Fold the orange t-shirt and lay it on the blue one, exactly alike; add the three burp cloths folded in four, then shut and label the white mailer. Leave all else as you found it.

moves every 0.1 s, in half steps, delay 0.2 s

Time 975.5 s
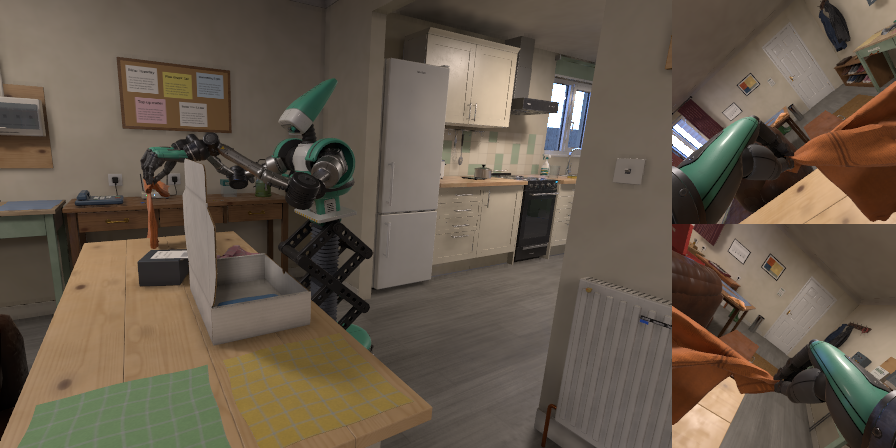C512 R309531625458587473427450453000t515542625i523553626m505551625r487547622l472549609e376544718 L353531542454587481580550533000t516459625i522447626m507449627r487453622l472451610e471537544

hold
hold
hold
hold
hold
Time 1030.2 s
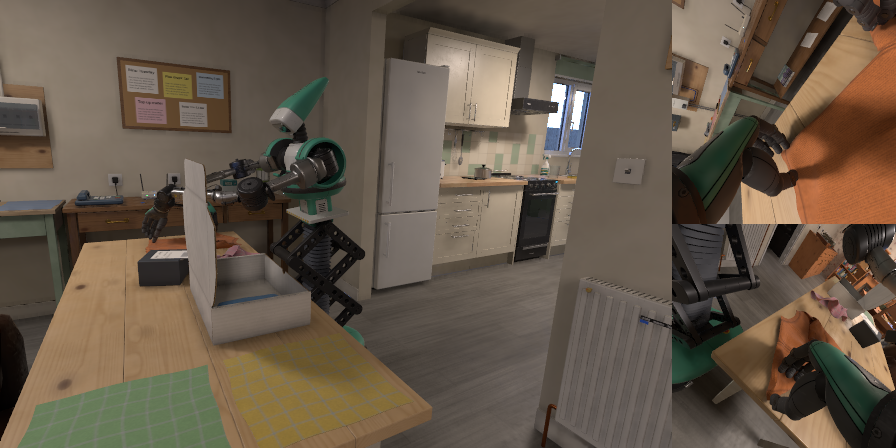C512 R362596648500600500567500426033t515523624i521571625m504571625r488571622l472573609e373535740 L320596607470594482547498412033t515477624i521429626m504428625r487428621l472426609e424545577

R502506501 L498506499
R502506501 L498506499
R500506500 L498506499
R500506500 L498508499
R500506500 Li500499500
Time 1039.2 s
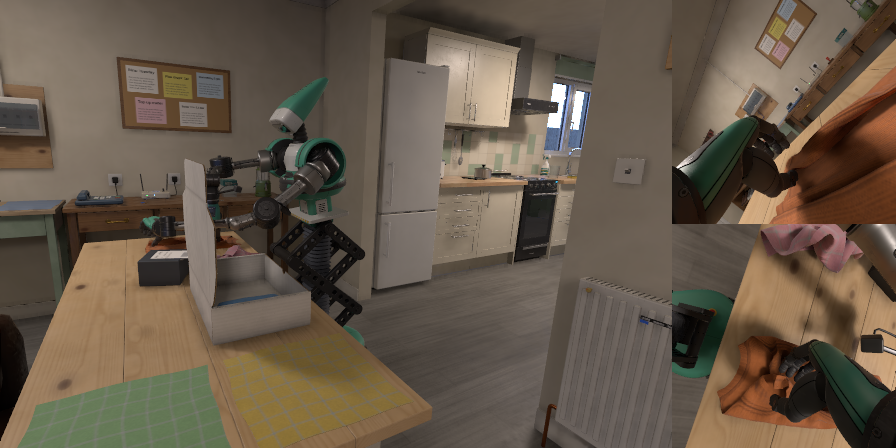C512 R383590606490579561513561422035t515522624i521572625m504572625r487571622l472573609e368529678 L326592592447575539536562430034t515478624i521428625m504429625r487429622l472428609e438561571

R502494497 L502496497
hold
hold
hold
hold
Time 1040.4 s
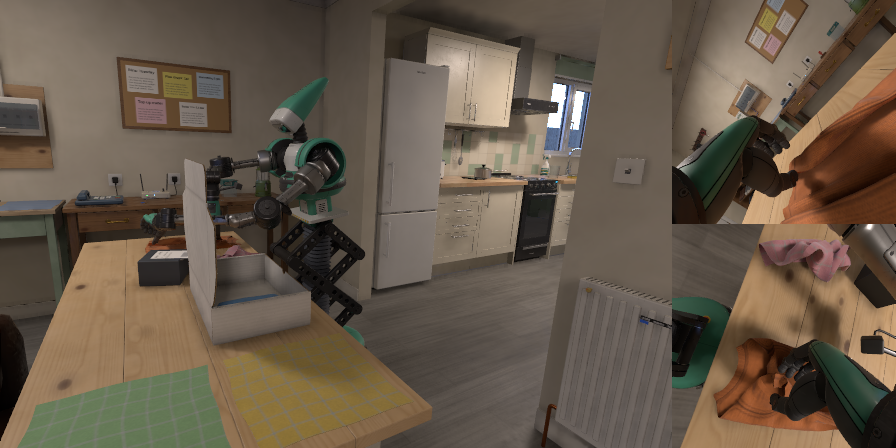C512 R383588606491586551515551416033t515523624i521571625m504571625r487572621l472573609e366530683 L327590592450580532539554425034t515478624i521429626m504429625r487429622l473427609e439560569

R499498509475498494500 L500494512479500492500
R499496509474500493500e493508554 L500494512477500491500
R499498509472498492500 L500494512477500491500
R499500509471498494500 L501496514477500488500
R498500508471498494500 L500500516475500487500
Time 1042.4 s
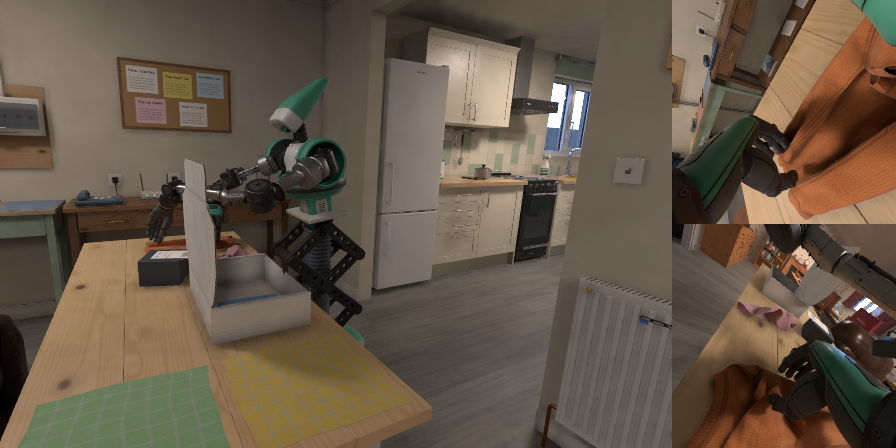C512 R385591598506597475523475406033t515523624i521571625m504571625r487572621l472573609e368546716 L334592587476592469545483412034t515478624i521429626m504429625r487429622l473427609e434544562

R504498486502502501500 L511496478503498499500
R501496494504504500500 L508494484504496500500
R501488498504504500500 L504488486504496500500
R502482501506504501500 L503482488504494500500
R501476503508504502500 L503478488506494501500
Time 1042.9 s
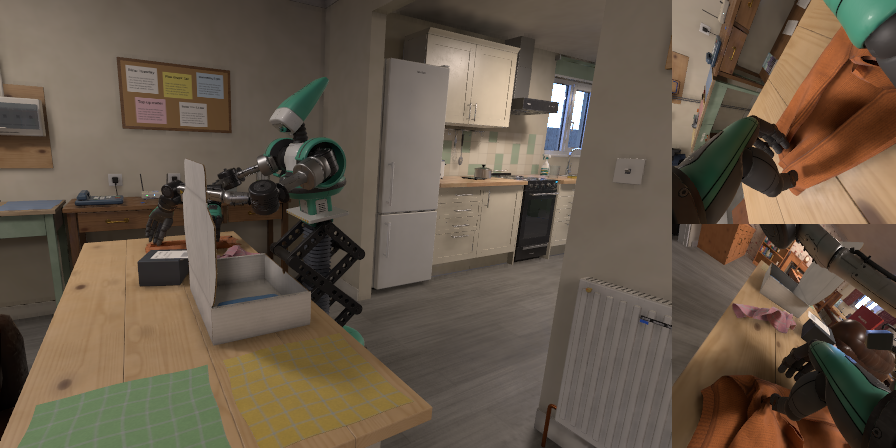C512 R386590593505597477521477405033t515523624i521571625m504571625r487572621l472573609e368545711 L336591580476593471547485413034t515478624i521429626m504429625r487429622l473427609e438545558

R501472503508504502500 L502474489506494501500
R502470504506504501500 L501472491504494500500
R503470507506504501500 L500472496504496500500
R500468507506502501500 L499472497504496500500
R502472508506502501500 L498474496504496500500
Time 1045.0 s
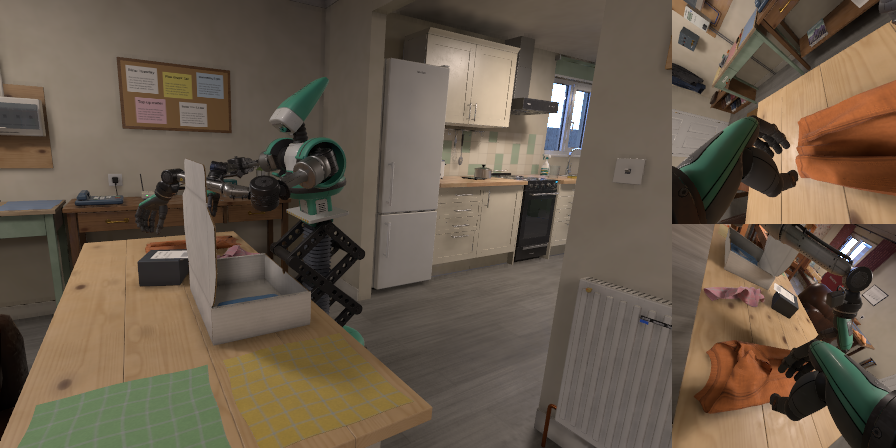C512 R372572622499599486489486402033t515523624i521571625m504571625r487572621l472573609e372531739 L335580576492597479583495444034t515478624i521429626m504429625r487429622l473427609e439541555

R458500550495526504500 L493502503508462498500
R458500547495526501500 L491502506508464498500
R459500541495526501500 L491502506508464498500
R460500539493526503500 L492502505507464500500
R462500536493524503500 L492502505507464500500
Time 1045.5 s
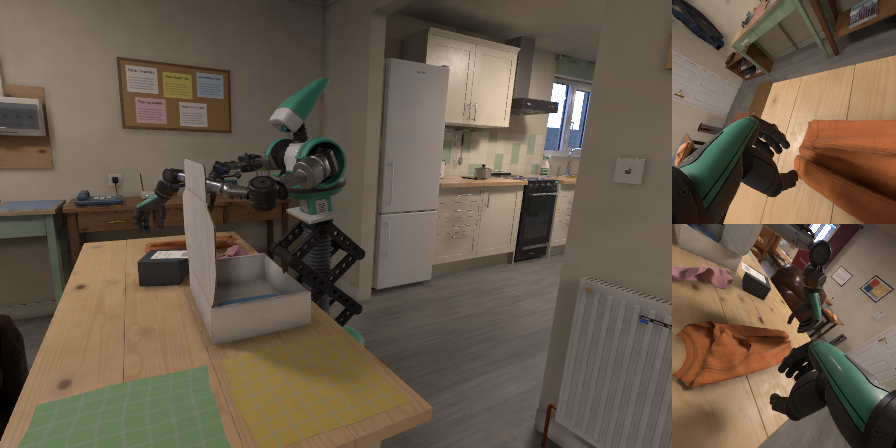C512 R360572638492598481464480409033t515523624i521571625m504571625r487572621l472573609e382527754 L333580577501599487597496478034t515478624i521429626m504429625r487429622l473427609e437542557

R465500530495524504500 L495502504508464498500e488496509
R466500526495520504500 L495504504507466500500
R469502524492516505500 L495506504504468500500
R470504522492514505500 L498508503504468500500
R474506519494512506500 L498510503503470502500
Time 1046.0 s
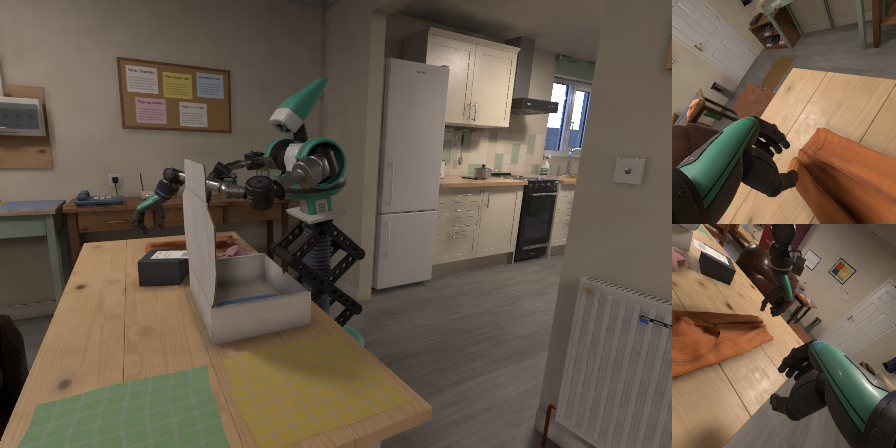C512 R350572647485596478446474420033t515523624i521571625m504571625r487572621l472573609e388524760 L332581578505600495599495511034t515478624i521429626m504429625r487429622l473427609e435542560

R476506516494510506500 L498510503502472501500
R478508513494510506500 L498512503503474499500
R480508509494508506500 L498512503503478502500
R483508509495506504500 L499510502502480501500
R490504505496504502500
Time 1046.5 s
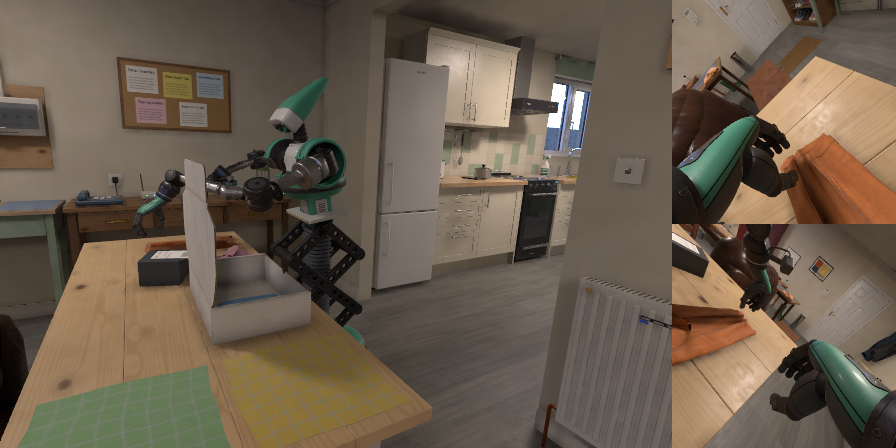C512 R342574652478594474439466429033t515523624i521571625m504571625r487572621l472573609e391523763 L331584580506600501592495538034t515478624i521429626m504429625r487429622l473427609e432543563

L500500500500496500500
hold
R503498499
L499502502
L497512505501502498500
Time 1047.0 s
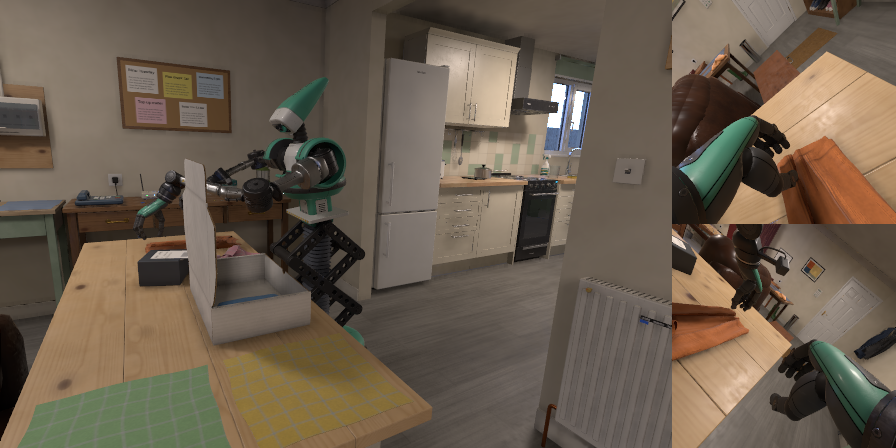C512 R340575653475593472437462432033t515523624i521571625m504571625r487572621l472573609e392523764 L331585580505600502588495547034t515478624i521429626m504429625r487429622l473427609e432544565

L495522509
R500500500 L494530510
L495534509501502498500
L497534505
L498528503
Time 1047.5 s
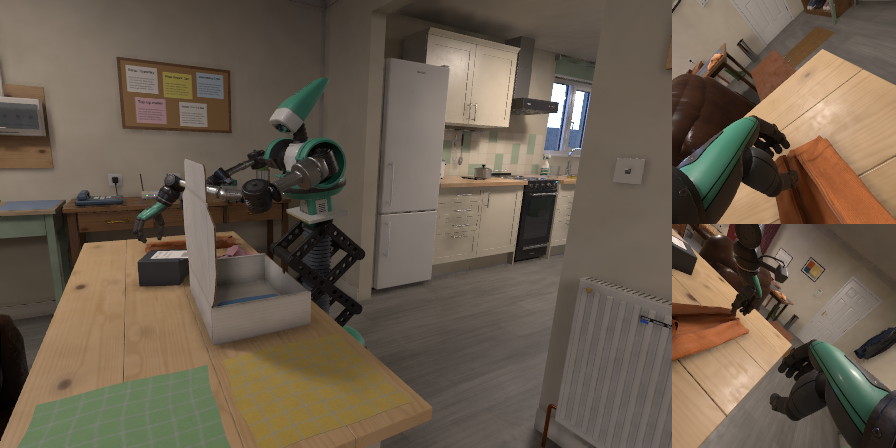C512 R340575653475593472437463432033t515523624i521571625m504571625r487572621l472573609e392523764 L330590581506600503589494546034t515478624i521429626m504429625r487429622l473427609e431545567

L500516500
hold
hold
hold
L500502500
L500506500
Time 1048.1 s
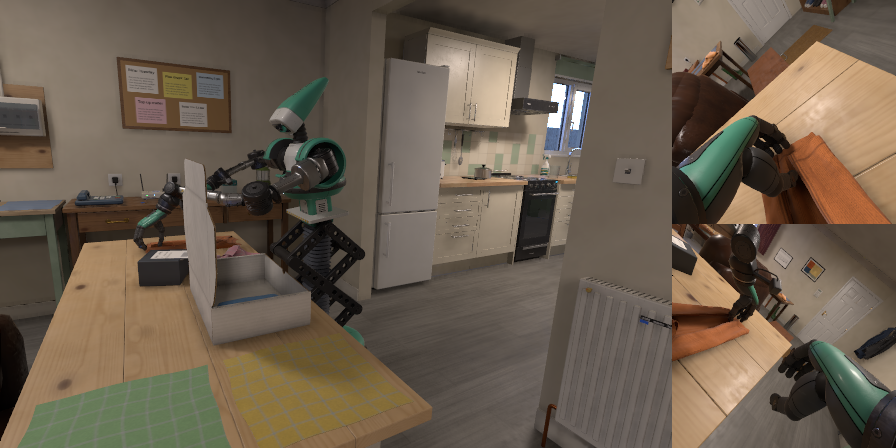C512 R340575653475593472437463432033t515523624i521571625m504571625r487572621l472573609e392523764 L329596582507600503589493545034t515478624i521429626m504429625r487429622l473427609e431547569

L502506501
L503506499
L501506498
L500508500
hold
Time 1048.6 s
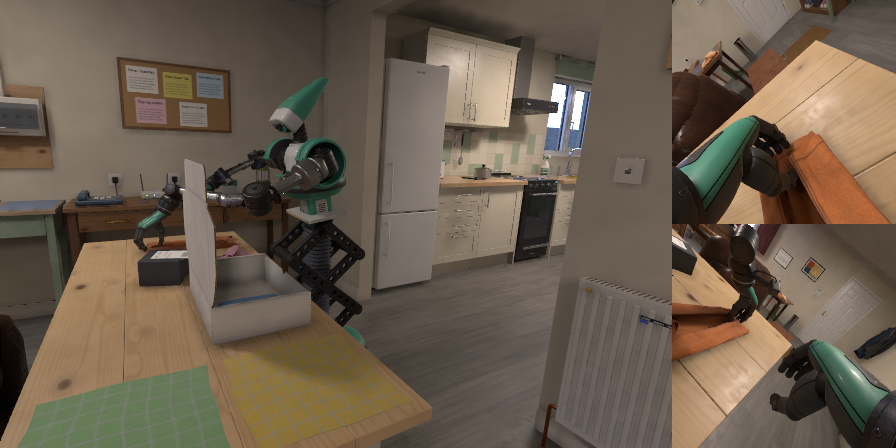C512 R340575653475593472437463432033t515523624i521571625m504571625r487572621l472573609e392523764 L329597582506600503589493545034t515478624i521429625m504429625r487429622l473427609e431548569

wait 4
Lm500500501
hold
hold
L504508500t500495500i500505500m500505500r500506500l500505500
L506506501
L506506501t500495500m500505500r500506500l500505500
L506506501t500496500i500505500m500505500r500506500l500505500
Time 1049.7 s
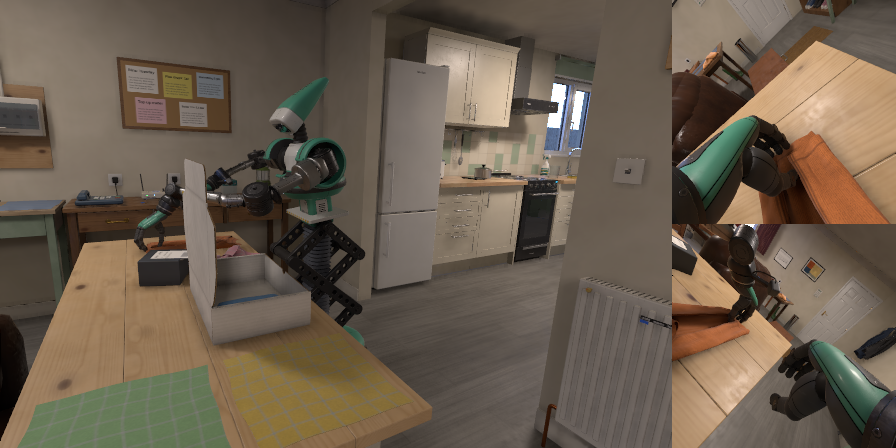C512 R340575653475593472437462432033t515523624i521571625m504571625r487572621l472573609e392523764 L329597582506600503589494545030t515476624i521431625m504432625r487431622l473429609e431548569

L506506501t500496500i500504500m500505500r500506500l500505500
L508508502t500496500i500504500m500505500r500506500l500505500
L508506502t500496500i500505500m500505500r500506500l500505500
L508506502t500496500m500505500r500506500l500505500
L505506503t500496500i500504500m500505500r500506499l500505500
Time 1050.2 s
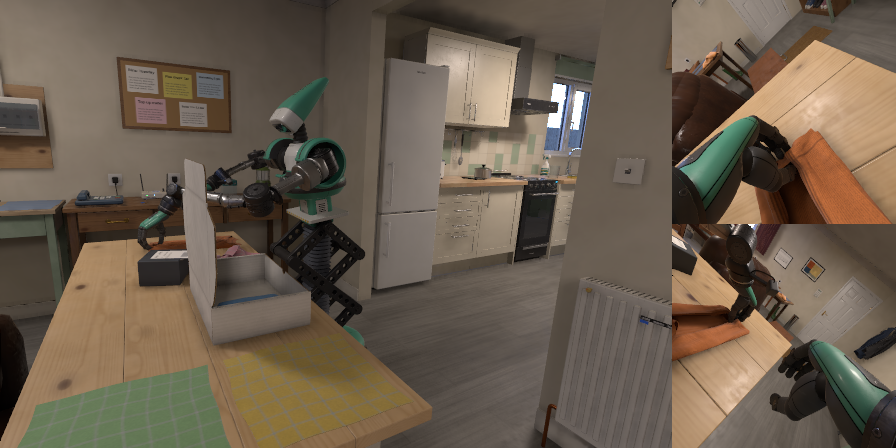C512 R340575653475593472437462432033t515523624i521571625m504571625r487572621l472573609e392523764 L330597583506600503589494545016t515470624i521438625m504440625r487440622l472437609e432549568

L505508503t500496500i500504500m500505500r500506499l500505500
L505508503t500495500i500504500m500505500r500506500l500505500
Lt500495500i500504500m500505500r500505500l500505500
Lt500494500i500504500m500505500r500505500l500505500
Lt500494500i500504500m500505500l500505500
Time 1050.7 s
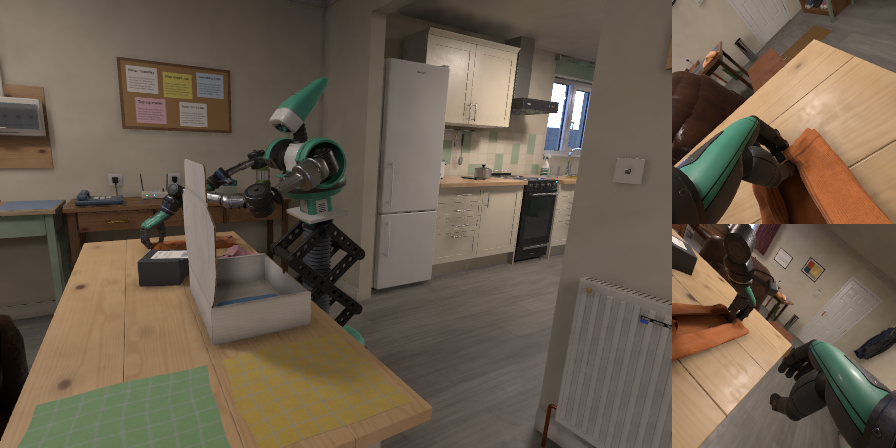C512 R340575653475593472437462432033t515523624i521571625m504571625r487572621l472573609e392523764 L331597583506600503589494545004t515464625i521444625m504447625r487449622l472444609e432549567

Lt500493499i500505500m500505500l500505500
Lt500496499i500505500
Li500506498m500501499
Lt500487496m501504498
Lt502471489i499512495m501507496
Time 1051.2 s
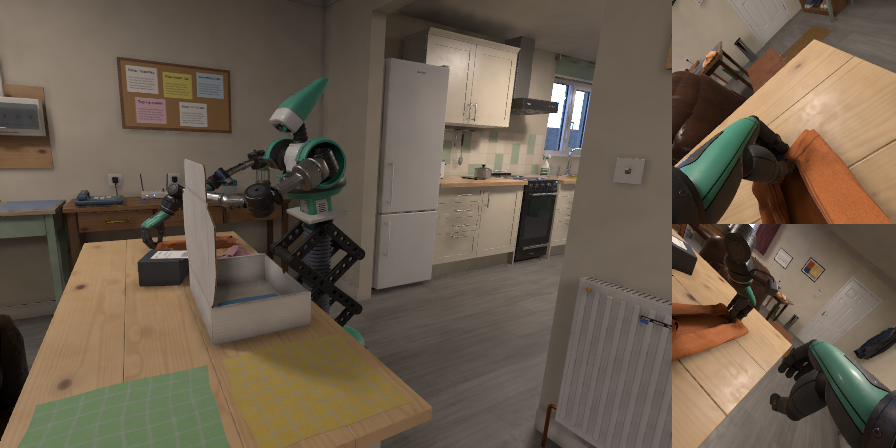C512 R340575653475593472437462432033t515523624i521571625m504571625r487572621l472573609e392523764 L331597583506600503589493545000t516464626i521448626m504451626r487453622l472451609e432549567

Lt504459480i498518491m501511494
Lt505456477i497520490m501512494
hold
hold
Lm501512493
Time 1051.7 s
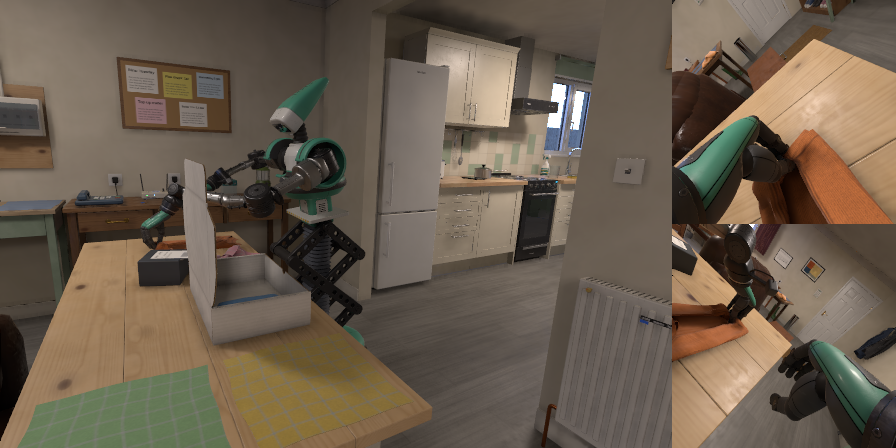C512 R340575653475593472437462432033t515523624i521571625m504571625r487572621l472573609e392523764 L332597584506600503589493545000t516462626i521449626m505451626r487453622l472452609e432549568

hold
hold
L503494499499498502500
L504480500499498506500
L505466503497500510500
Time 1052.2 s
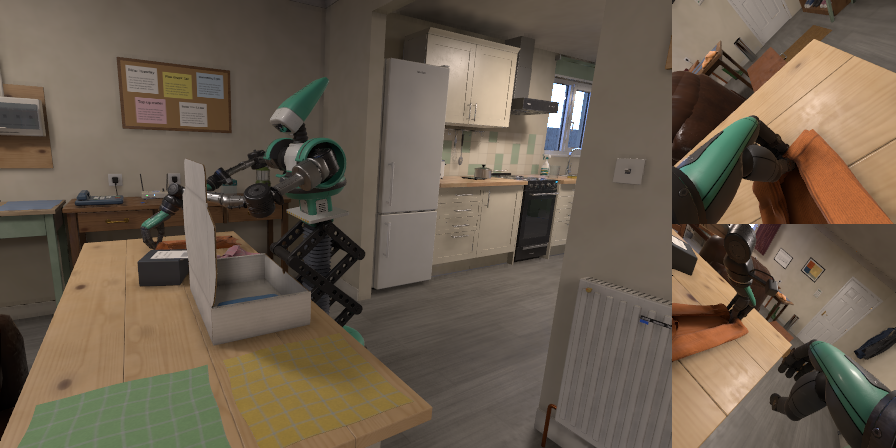C512 R340575653475593472437462432033t515523624i521571625m504571625r487572621l472573609e392523764 L332597584506600503589493545000t516462625i522448626m505452626r487453622l472452609e432549567

L509456505494500510500
L514452508493500512500
L519452511494500513500
L522456513494500513500
L527458514492500514500
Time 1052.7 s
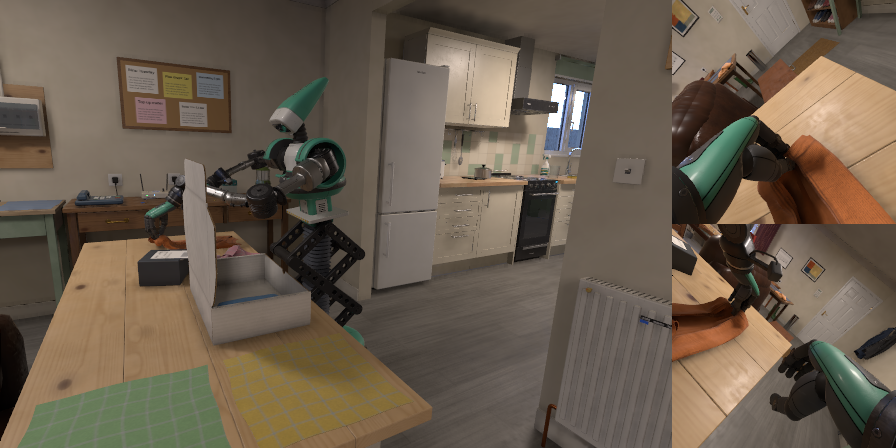C512 R340575653475593472437462432033t515523624i521571625m504571625r487572621l472573609e392523764 L334586585496600498589504546000t516461625i522448626m505452626r487453622l472452609e435549563

L529464518492500514500
L529470518492500514500e519498481
L527476517493500512500
L524480515494500510500
L515488509
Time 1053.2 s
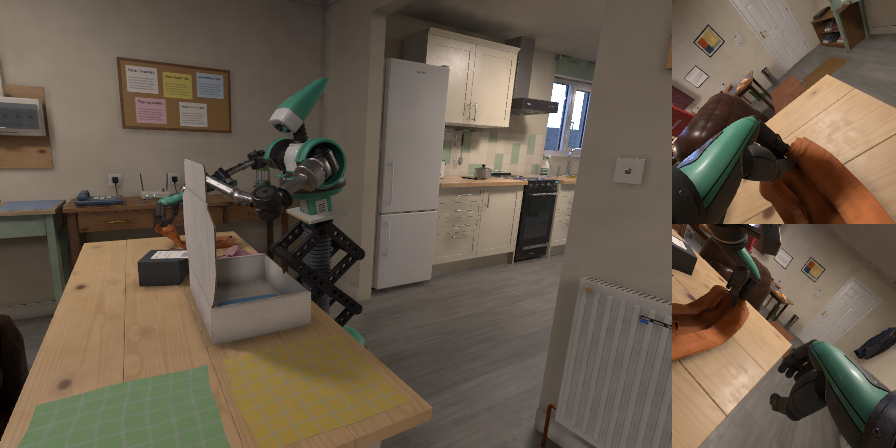C512 R340575653475593472437463432033t515523624i521571625m504571625r487572621l472573609e392523764 L341576588482598491587520545000t516461625i522448626m505451626r487453622l472452609e441549558

L505496503499500502500
L500500500
hold
hold
B498500500
B489500500
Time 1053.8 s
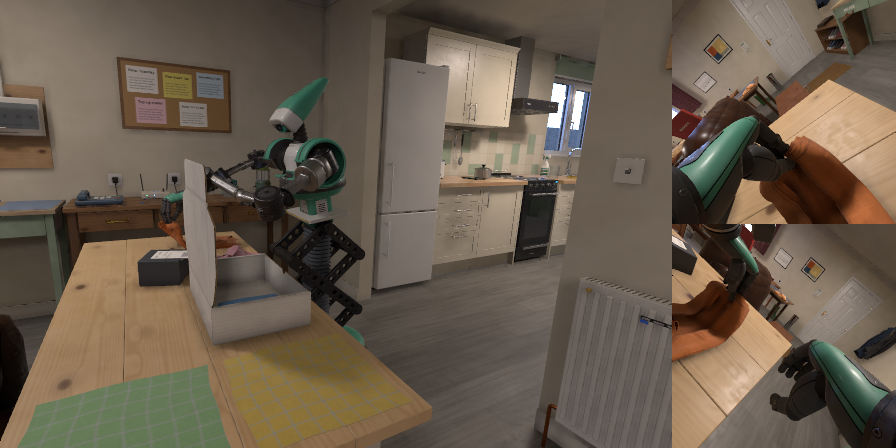C512 R340575653475593472437463432033t515523624i521571625m504571625r487572621l472573609e392523764 L343574590478597489586524545000t516461625i522448626m505451626r487453622l472452609e443550556

B475500500
B460500500
B449500500
B443500500
B442500500
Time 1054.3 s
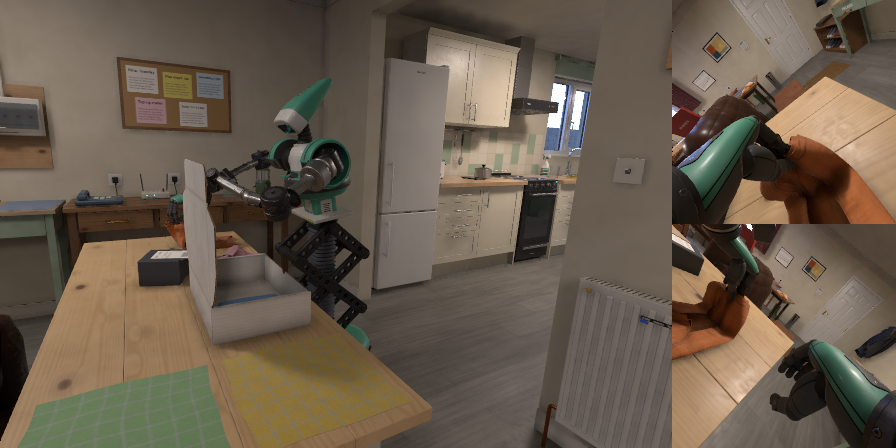C512 R348576657476593473437463431033t515523624i521571625m504571625r487572621l472573609e400523768 L351575594479597489586523545000t516461625i522448626m505451626r487453622l472452609e452550561

B445500500
B452500500
B463500500
B476500500
B490500500
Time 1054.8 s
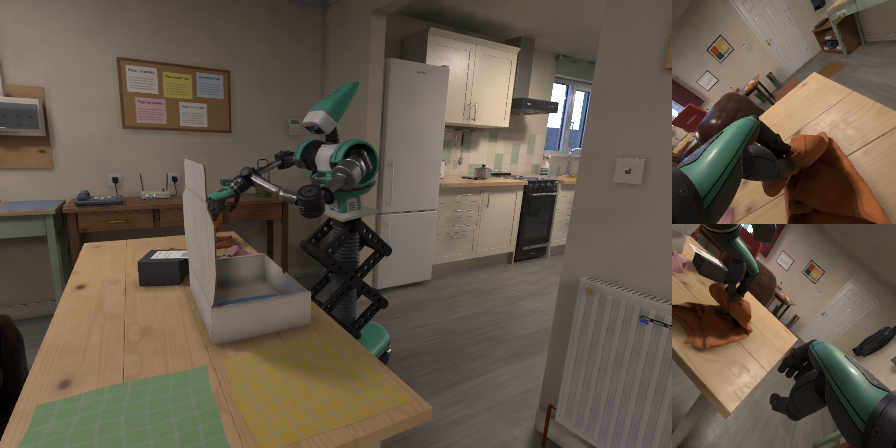C512 R376574672475593472437462432033t515523624i521571625m504571625r487572621l472573609e427523782 L379574608478597489586524545000t516461625i522448626m505451626r487453622l472452609e479550574

hold
hold
hold
hold
hold
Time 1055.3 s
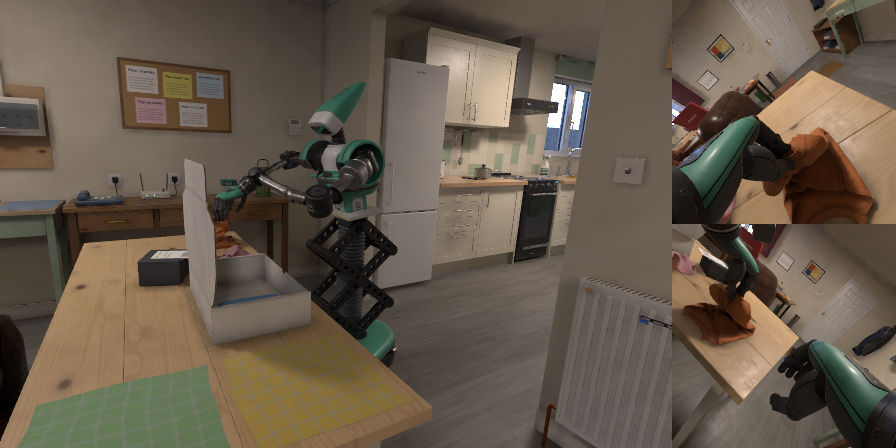C512 R380575674475593472437463432033t515523624i521571625m504571625r487572621l472573609e433523785 L384575611479597489586524545000t516461625i522448626m505451626r487453622l472452609e484550577

hold
hold
hold
hold
L507506504497500505500
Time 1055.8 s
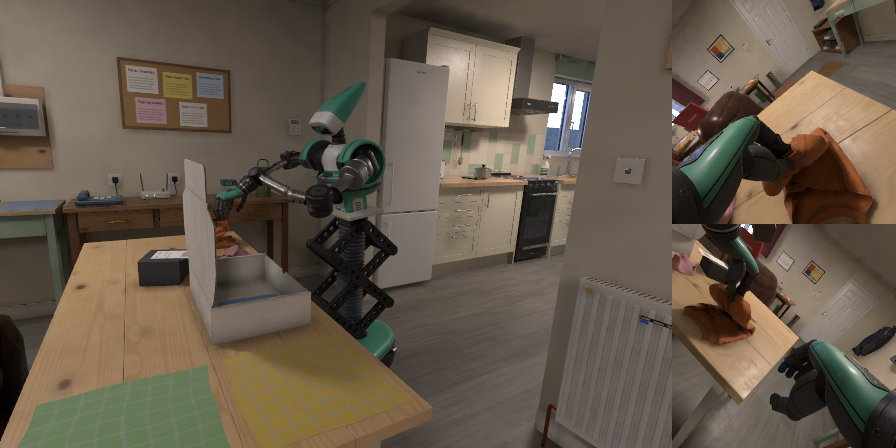C512 R381575674475593472437463432033t515523624i521571625m504571625r487572621l472573609e433523785 L384574611479597489586524545000t516461625i522448626m505451626r487453622l472452609e484550577

L512512507494500510500
L515518509493500515500
L518522509491500518500
L519526511489500519500
L517526510489500519500
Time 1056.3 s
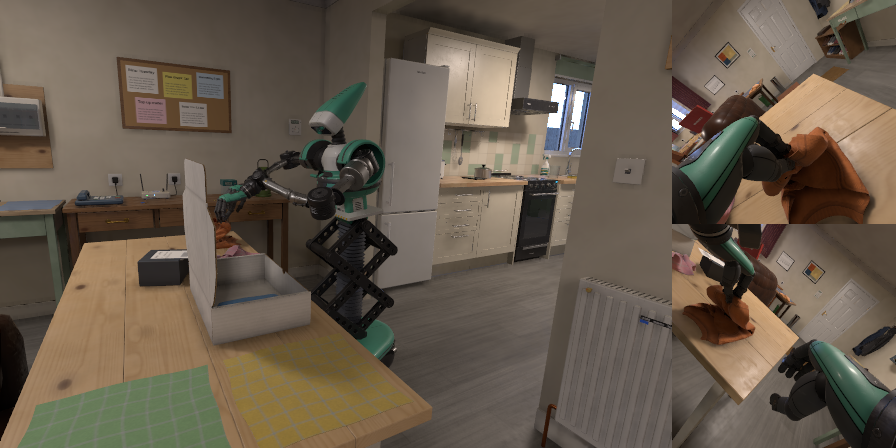C512 R381575674475593472437463432033t515523624i521571625m504571625r487572621l472573609e433523785 L386577612472595486584531544000t516461625i522448626m505451626r487453622l472452609e487552577

L515528509490500520500
L515530509491500518500
L514530508490500517500
L512526507490500517500
L509524505493500515500e511510502
